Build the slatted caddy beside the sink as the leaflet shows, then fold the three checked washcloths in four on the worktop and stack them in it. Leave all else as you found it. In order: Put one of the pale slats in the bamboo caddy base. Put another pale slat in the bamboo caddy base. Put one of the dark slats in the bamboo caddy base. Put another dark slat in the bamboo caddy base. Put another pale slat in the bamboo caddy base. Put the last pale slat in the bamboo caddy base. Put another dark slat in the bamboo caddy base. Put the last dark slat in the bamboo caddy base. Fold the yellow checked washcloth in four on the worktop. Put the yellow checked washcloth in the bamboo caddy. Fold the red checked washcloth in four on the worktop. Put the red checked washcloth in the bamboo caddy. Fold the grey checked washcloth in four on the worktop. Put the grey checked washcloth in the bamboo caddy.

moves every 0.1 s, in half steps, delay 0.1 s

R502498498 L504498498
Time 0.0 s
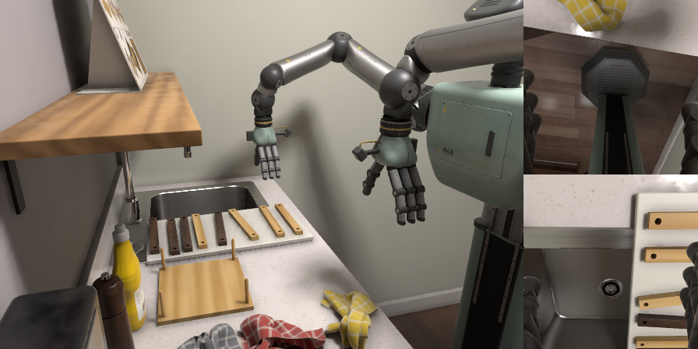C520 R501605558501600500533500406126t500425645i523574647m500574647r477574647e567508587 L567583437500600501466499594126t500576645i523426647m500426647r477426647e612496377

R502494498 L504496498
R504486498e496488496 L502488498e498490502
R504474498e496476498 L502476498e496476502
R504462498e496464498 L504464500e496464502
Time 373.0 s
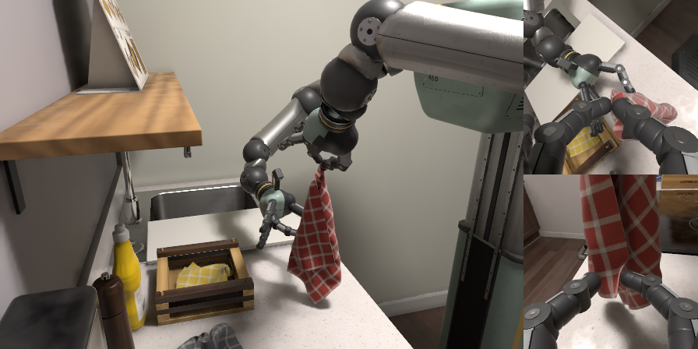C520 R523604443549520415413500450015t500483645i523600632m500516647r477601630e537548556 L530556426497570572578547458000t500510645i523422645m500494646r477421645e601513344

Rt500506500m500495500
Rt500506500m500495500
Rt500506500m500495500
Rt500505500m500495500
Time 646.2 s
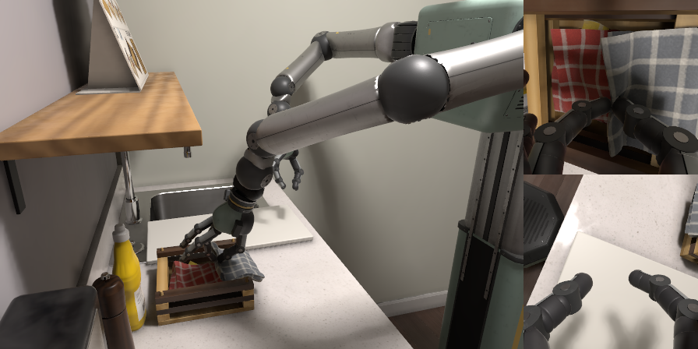C520 R520603513511581442425469442032t500474645i523602629m500524647r477602629e557507605 L474619441461591511590536524000t500510645i523422645m500493647r477423645e559520394

L473498492500500504500
L472496494500502504500
L475498490498502504500
L475498492500500504500
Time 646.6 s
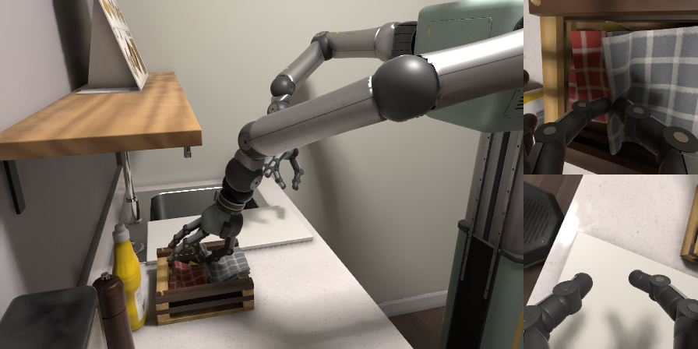C520 R520603513511581442425469442032t500474645i523602629m500524647r477602629e557507605 L466619439459590510589538523000t500510645i523422645m500493647r477423645e557520399

L475498492500500504500
L477496492
L480496494500500504500
L488496495
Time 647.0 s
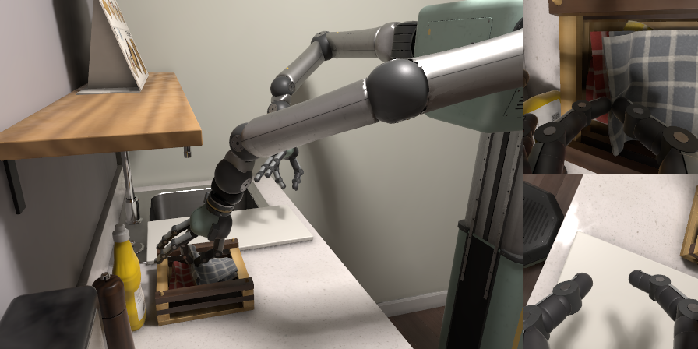C520 R520603513511581442425469442032t500474645i523602629m500524647r477602629e557507605 L461619438457590510589540523000t500510645i523422645m500493647r477423645e556521403

L494498495
hold
hold
hold
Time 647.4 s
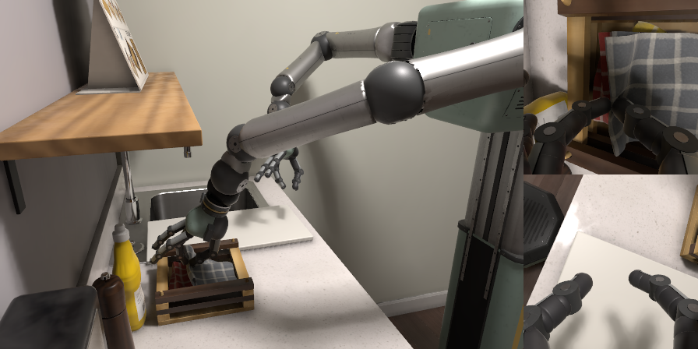C520 R520603513511581442425469442032t500474645i523602629m500524647r477602629e557507605 L459619437456589510588541523000t500510645i523422645m500493647r477423645e556522405

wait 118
L504498498500502500500
L502500498
L496502496500504502500
L494504495500504504500
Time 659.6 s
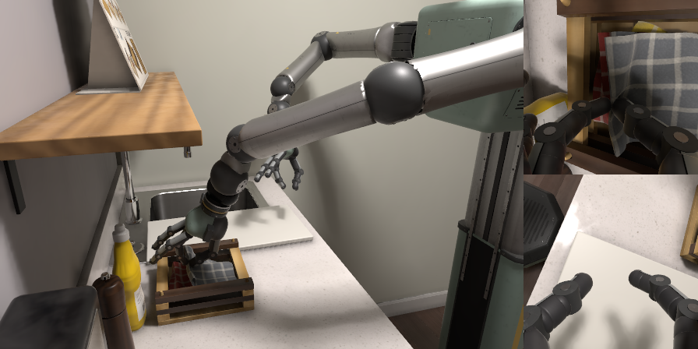C520 R520603513511581442425469442032t500474645i523602629m500524647r477602629e557507605 L459619437456589511589541522000t500510645i523422645m500493647r477423645e556523406

L492504495502506504500
L492504495502506504500
L492506495502506504500
L494508497502504504500
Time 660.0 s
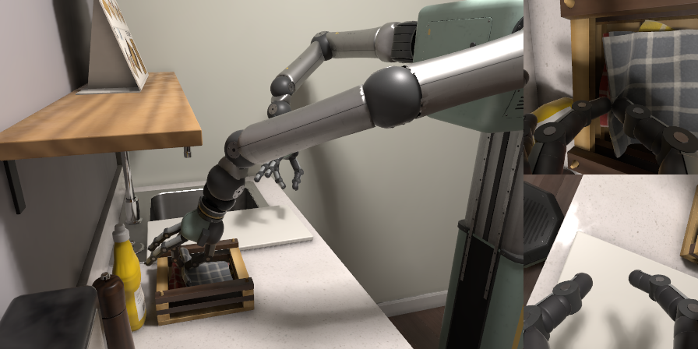C520 R520603513511581442425469442032t500474645i523602629m500524647r477602629e557507605 L456621436454588513588543519000t500510645i523422645m500493647r477423645e556524408

L496508498502504504500
L498508498502504504500
L500510498500504502500
L500508498500504502500
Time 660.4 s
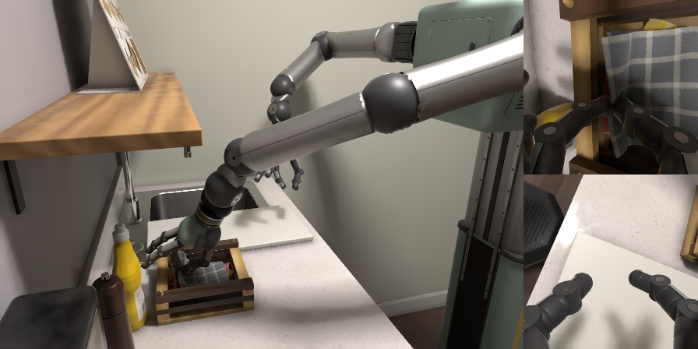C520 R520603513511581442425469442032t500474645i523602629m500524647r477602629e557507605 L455623436453587515588545516000t500510645i523422645m500493647r477423645e556527410

L502506498
L504504496502502502500
L504500498
L504498496500500500500
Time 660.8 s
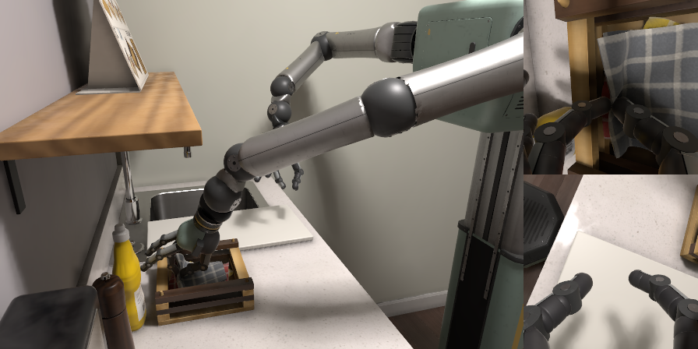C520 R520603513511581442425469442032t500474645i523602629m500524647r477602629e557507605 L454625436452586517588546515000t500510645i523422645m500493647r477423645e557530412

hold
hold
L506496499
hold
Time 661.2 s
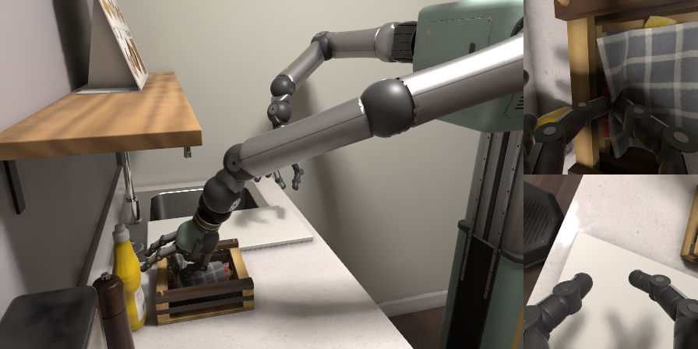C520 R520603513511581442425469442032t500474645i523602629m500524647r477602629e557507605 L454625436453587516588545515000t500510645i523422645m500493647r477423645e557530413

hold
L508494497
hold
hold
hold
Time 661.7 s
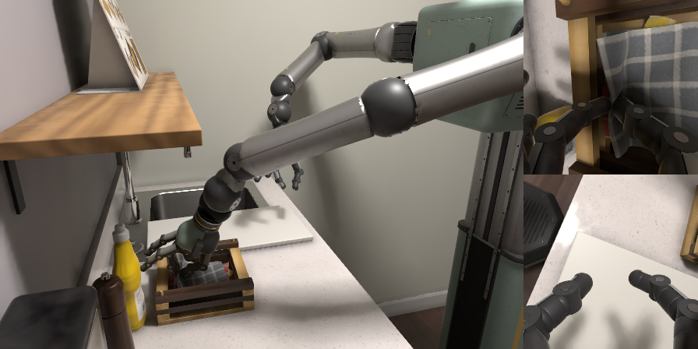C520 R520603513511581442425469442032t500474645i523602629m500524647r477602629e557507605 L454625436453587516588545515000t500510645i523422645m500493647r477423645e557529412

hold
Lt500490494m500521487
Lt500515500m500494500
hold
Lt500516501
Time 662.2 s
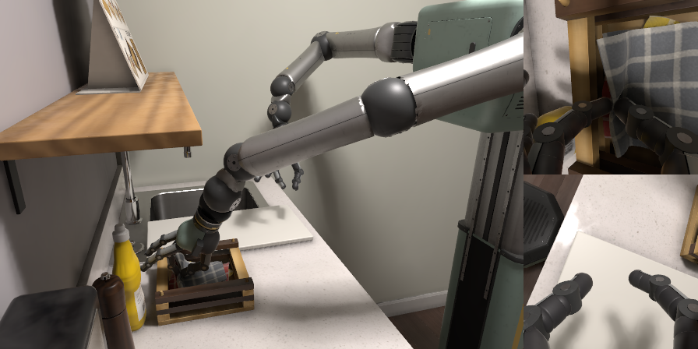C520 R520603513511581442425469442032t500474645i523602629m500524647r477602629e557507605 L454625436453587516588545515004t500515644i523422645m500493646r477423645e557529412

hold
hold
hold
hold
hold
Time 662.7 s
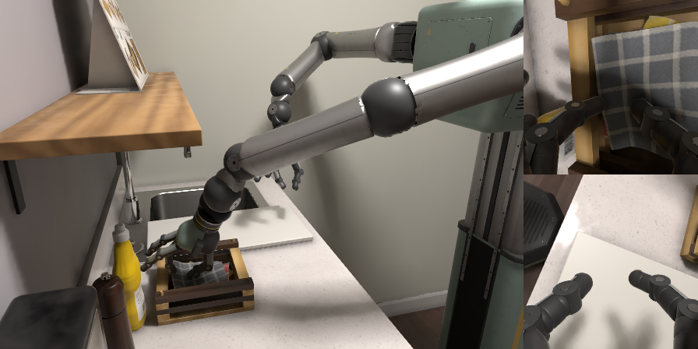C520 R520603513511581442425469442032t500474645i523602629m500524647r477602629e557507605 L454625436453587516588545515023t500528645i523422645m500487647r477423645e557529412

L506494499
L506492499
L506486499
L508482499
L508480499
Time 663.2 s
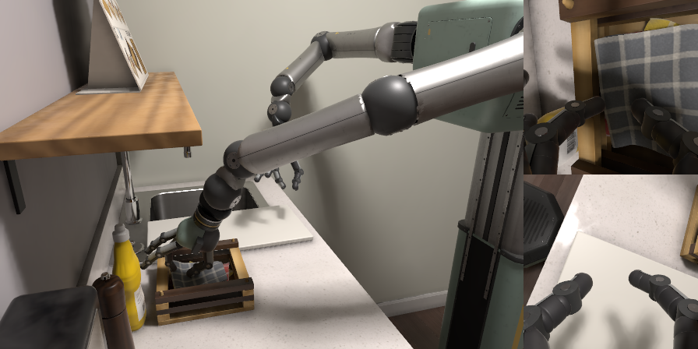C520 R520603513511581442425469442032t500474645i523602629m500524647r477602629e557507605 L454623436452586516588546515023t500528645i523422645m500487647r477423645e557528411

L506478497
L506476499
L510476499
L514476497500502498500
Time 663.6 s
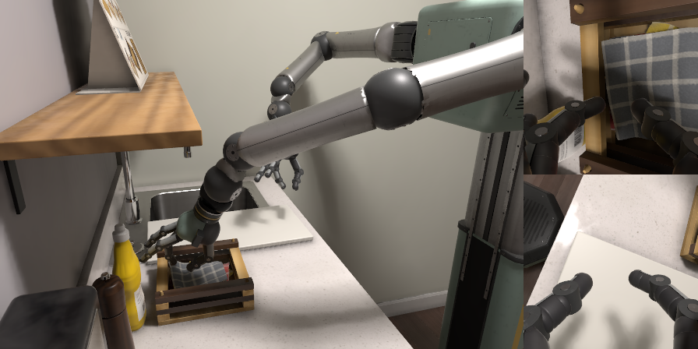C520 R520603513511581442425469442032t500474645i523602629m500524647r477602629e557507605 L454619436452586516588546515023t500528645i523422645m500487647r477423645e556525407

L514472495500504498500
L518470496500504498500e496474482
L520470496502504496500e498474482
L520470496502504496500e499476484
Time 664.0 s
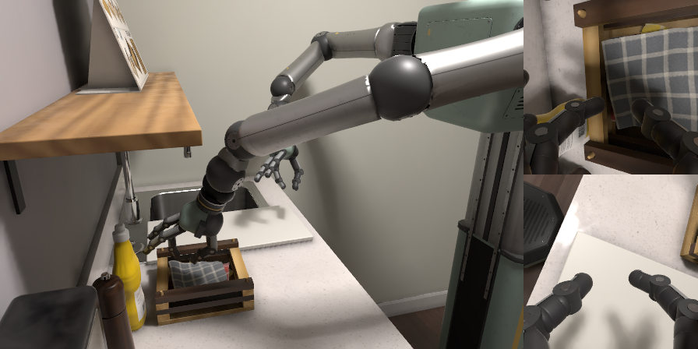C520 R520603513511581442425469442032t500474645i523602629m500524647r477602629e557507605 L457613436454587517589544512023t500528645i523422645m500487647r477423645e556520401

L518472496500504496500
L516478495
L510486499
L506492499500502500500
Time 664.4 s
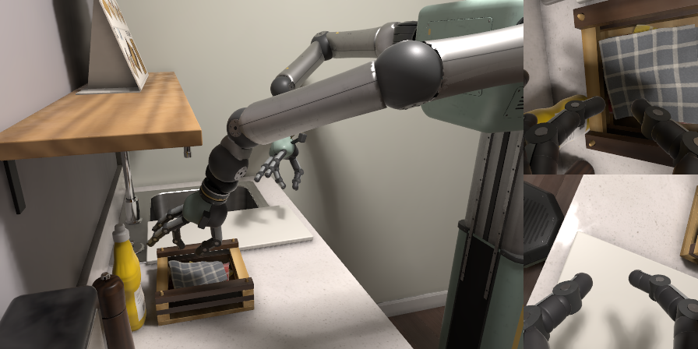C520 R520603513511581442425469442032t500474645i523602629m500524647r477602629e557507605 L460608435456588519590542511023t500528645i523422645m500487647r477423645e557515396

hold
hold
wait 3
L502500498
hold
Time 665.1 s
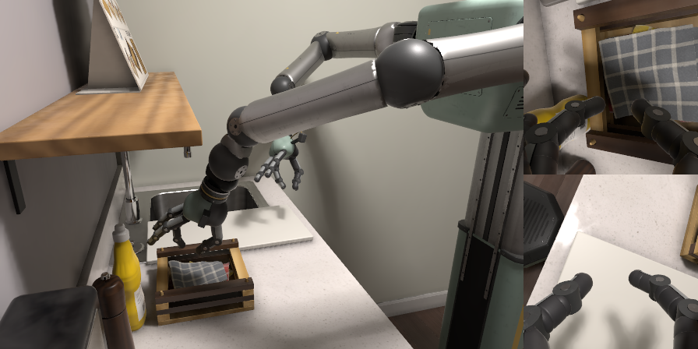C520 R520603513511581442425469442032t500474645i523602629m500524647r477602629e557507605 L460608435457588519590542510023t500528645i523422645m500487647r477423645e557514396

hold
hold
L510496495t500496500i500479488m500490500r500475484
L519492492500502498500t500499500i500475484m500487500
